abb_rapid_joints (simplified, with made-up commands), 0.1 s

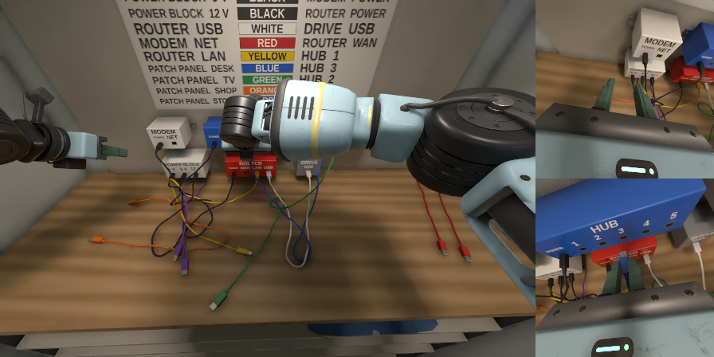R joints 128 2 -102 75 62 -71 82, 659 48 186, 71 1 -71, 0 -100 -1, 14. L joints 137 74 -106 113 67 -52 43, 590 381 223, 77 -8 -64, -9 -100 1, 34. Torso joints 429. Base. Head 0 40. Camera 187 0 478, 76 0 -64, 0 -100 0
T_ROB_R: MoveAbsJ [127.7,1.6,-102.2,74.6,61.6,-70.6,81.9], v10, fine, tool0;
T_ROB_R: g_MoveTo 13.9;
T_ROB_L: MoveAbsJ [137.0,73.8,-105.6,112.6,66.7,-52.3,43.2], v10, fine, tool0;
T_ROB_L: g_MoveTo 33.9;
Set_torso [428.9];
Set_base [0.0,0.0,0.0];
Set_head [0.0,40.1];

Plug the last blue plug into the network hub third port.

T_ROB_R: MoveAbsJ [128.1,1.5,-102.6,74.2,62.2,-70.1,81.7], v20, fine, tool0;
T_ROB_R: g_MoveTo 0.2;
T_ROB_L: MoveAbsJ [137.1,73.8,-105.5,112.6,66.8,-52.4,43.1], v10, fine, tool0;
T_ROB_L: g_MoveTo 34.4;
